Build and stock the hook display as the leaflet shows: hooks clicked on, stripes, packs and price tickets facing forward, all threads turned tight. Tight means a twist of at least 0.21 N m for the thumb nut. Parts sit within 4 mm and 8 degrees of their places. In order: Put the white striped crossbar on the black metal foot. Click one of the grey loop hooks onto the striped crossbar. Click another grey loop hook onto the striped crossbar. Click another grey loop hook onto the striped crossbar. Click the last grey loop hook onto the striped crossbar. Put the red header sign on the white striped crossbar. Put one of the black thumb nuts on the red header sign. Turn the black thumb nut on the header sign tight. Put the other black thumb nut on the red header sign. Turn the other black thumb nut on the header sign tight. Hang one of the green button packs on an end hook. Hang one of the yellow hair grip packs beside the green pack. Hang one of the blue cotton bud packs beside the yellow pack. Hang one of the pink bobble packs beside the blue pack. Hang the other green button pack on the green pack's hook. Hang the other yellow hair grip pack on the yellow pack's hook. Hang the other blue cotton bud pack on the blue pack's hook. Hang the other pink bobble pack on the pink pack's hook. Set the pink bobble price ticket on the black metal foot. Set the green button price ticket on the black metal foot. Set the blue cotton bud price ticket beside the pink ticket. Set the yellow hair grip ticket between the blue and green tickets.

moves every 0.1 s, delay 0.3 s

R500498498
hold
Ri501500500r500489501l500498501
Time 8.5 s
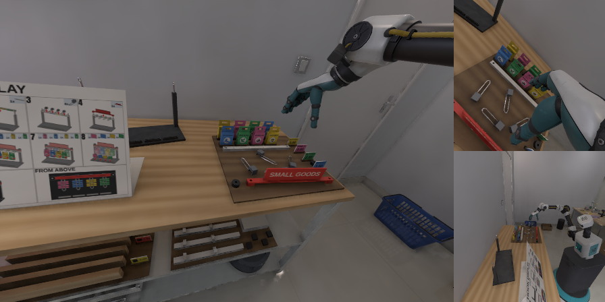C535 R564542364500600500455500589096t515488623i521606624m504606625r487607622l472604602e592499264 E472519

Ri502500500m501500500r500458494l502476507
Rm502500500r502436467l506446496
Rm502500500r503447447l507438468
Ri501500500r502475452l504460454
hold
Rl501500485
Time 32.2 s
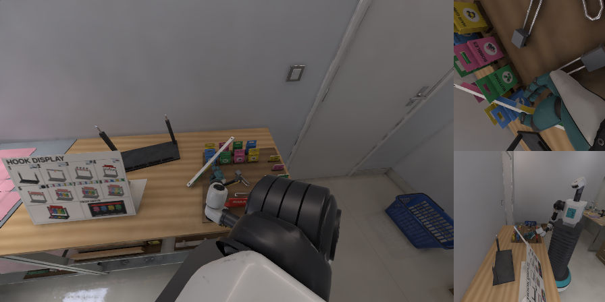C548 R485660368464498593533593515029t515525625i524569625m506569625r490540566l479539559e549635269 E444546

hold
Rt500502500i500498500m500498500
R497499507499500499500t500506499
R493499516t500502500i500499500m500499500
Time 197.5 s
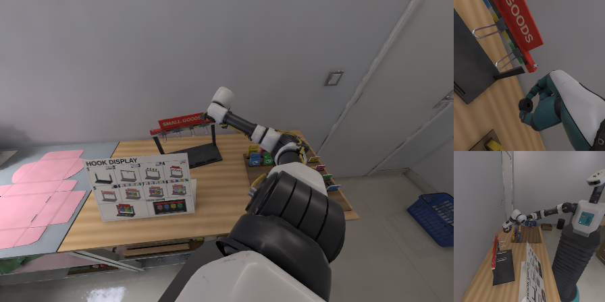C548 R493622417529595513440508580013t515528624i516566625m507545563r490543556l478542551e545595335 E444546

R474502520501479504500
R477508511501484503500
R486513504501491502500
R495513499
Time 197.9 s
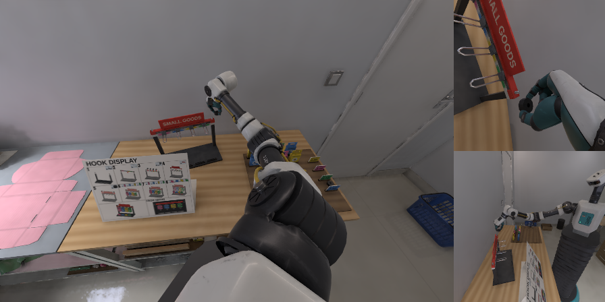C548 R483617432516596521416502554013t515528624i516566625m507545563r490543556l478542551e525592341 E444546

R500507497501499500500
hold
hold
hold
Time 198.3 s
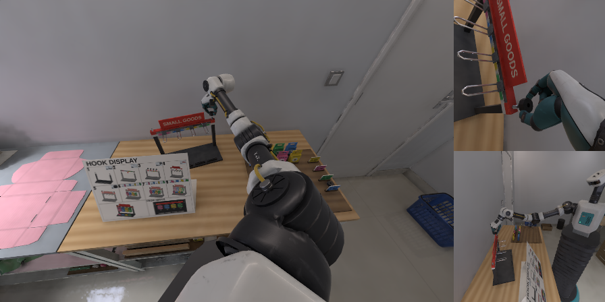C548 R478622434511597523410500544013t515528624i516566625m507545563r490543556l478542551e521593341 E444546

hold
R501498497
hold
R501497497
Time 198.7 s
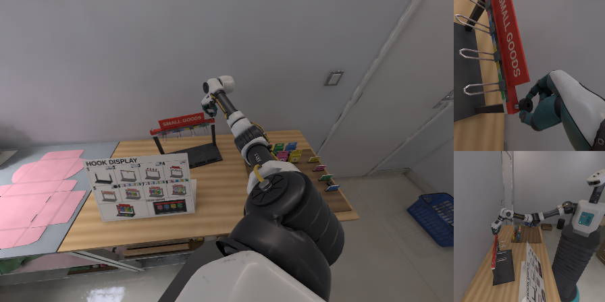C548 R478622434511596524410500543013t515528624i516566625m507545563r490543556l478542551e521593341 E444546

hold
hold
R501500497
R501502496499500500500
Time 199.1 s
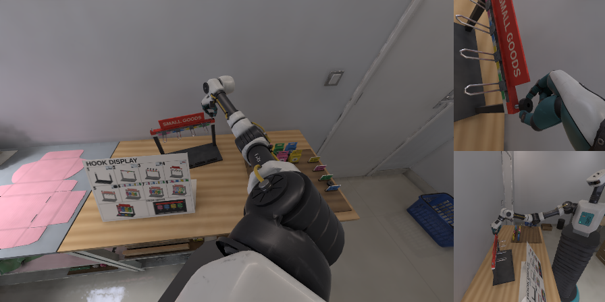C548 R478622434511597524410500543013t515528624i516566625m507545563r490543556l478542551e521593340 E444546

R501503496
R501503497
R501503498
R500503498
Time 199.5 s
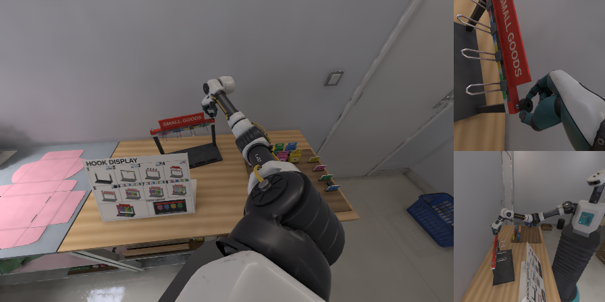C548 R478623433511597523410500543013t515528624i516566625m507545563r490543556l478542551e522593340 E444546

R500504497
R500503498
R500501498
hold
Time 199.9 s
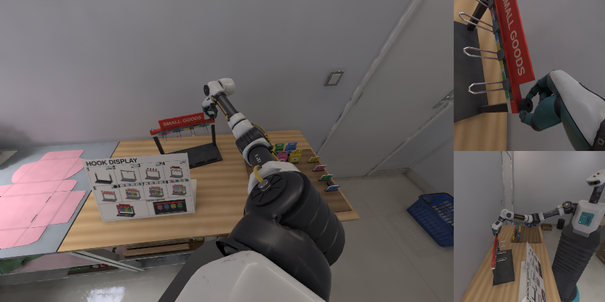C548 R478625433511597523410500543013t515528624i516566625m507545563r490543556l478542551e522594340 E444546

hold
Rt500508498i501492498
Rt500503499i500497499
Rt500499500i500501500
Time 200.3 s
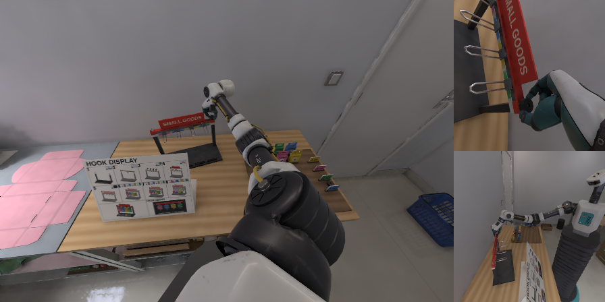C548 R478627433511597523410500543014t515527624i515567625m507545563r490543556l478542551e522594340 E444546

Rt500497500i500503500
Rt500495500i500505500
Rt500492500i500507500m500499505r500498504l501498503
Rt500494500i500505500m500498507r500499503l500499503
Rm500498507r500498507l501498506
R501498498m500500506r500500504l500499503
R503498498498501505500m500500505r500499503l500500502
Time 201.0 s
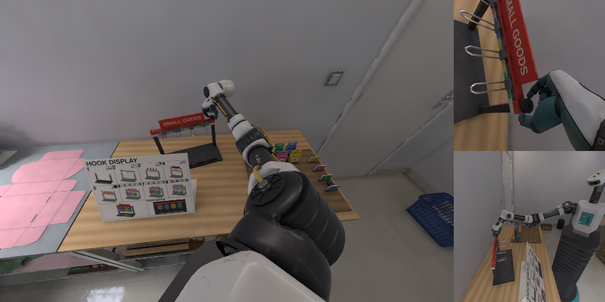C548 R478627433511597523410500543024t515520624i515574625m507544567r490542558l478541553e522594340 E444546

R505498499495502509500r500500502l500500502
R506498499494503511500r500500502
R505497499494503512500r500500502
R505498498494503512500r500500502l501500501
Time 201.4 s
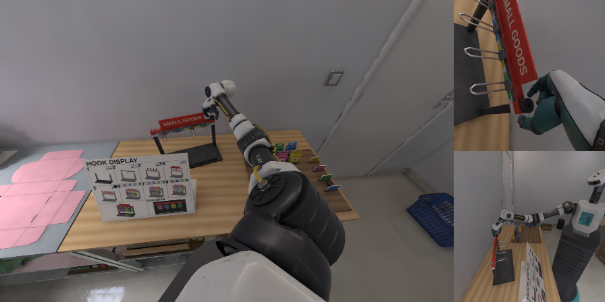C548 R479627433505598519411496545025t515519624i515574625m507543574r490541563l478540557e524593340 E444546

R505498498495503511500l501500501
R505499499497502506500r500499501
R505498500r500499501l500499501
R505498501i499498500
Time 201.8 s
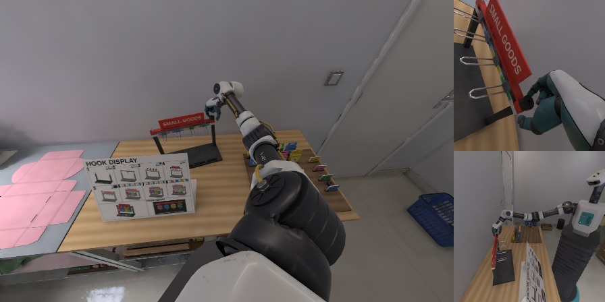C548 R480627433489599511414485549025t515519624i515575625m507543574r490541565l479540559e529591341 E444546

R506498502500500500500
R506498501
R506498499i500497500
R506498498
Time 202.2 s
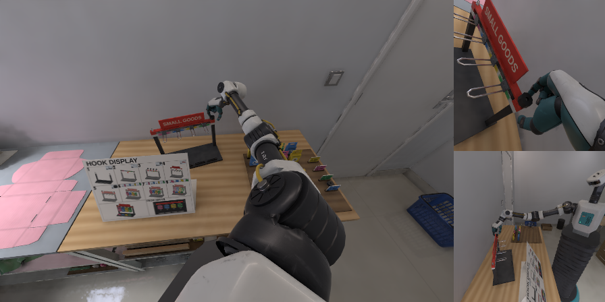C548 R482627434488599510415484550025t515519624i515576625m507543574r490540566l478539560e528589342 E444546

R507497497
R507497497
R507497497i500495500
R507498495i501495500
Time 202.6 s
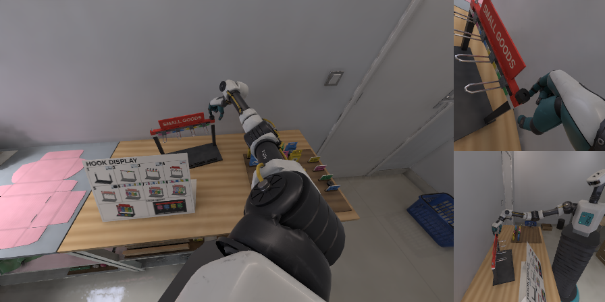C548 R484627435488599510415484550026t515519624i514576625m507543574r490540566l478539560e529589342 E444546

R506498494i501495500
R505498493
R504498493i501497500
R504498493
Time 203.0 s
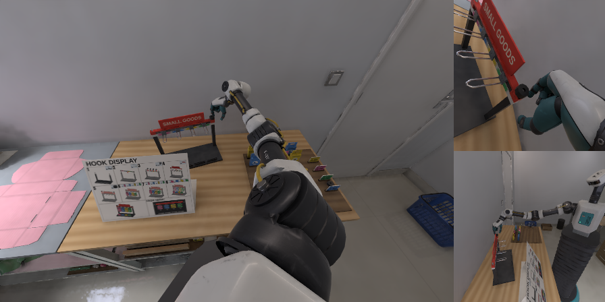C548 R487627434488599510415484550025t515519624i515574626m507543574r490540566l478539560e533589341 E444546

R503498492
R502498491
R501498491i501498499
R501498491
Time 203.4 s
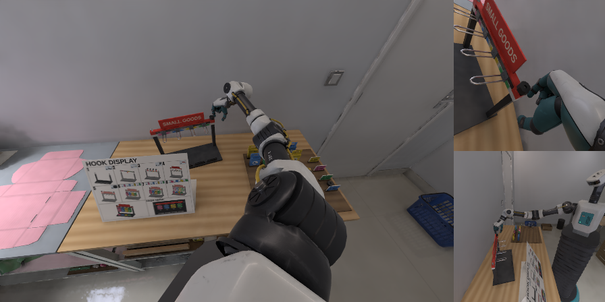C548 R489627433488599510415484550024t515519624i515573626m507543574r490540566l478539560e537589340 E444546

R500498491i501501499
R498498491i501502500
R497498492i500503501
R497498493i500504501
